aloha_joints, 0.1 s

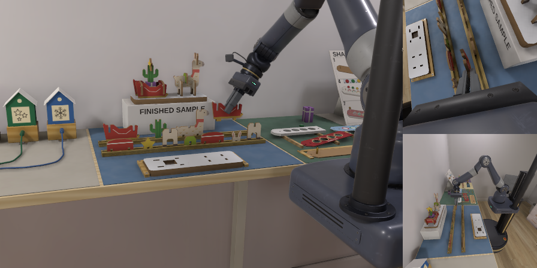R joints -2 50 74 39 62 71, 583 141 98, 0 56 -83, 100 0 0, 5. Torso joints 534. Base. Camera -539 629 371, 90 -32 -28, -33 -94 3
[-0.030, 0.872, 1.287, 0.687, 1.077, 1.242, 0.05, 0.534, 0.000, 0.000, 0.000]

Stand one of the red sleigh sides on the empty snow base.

[-0.112, 0.810, 1.393, 0.723, 1.000, 1.266, 0.00, 0.534, 0.000, 0.000, 0.000]
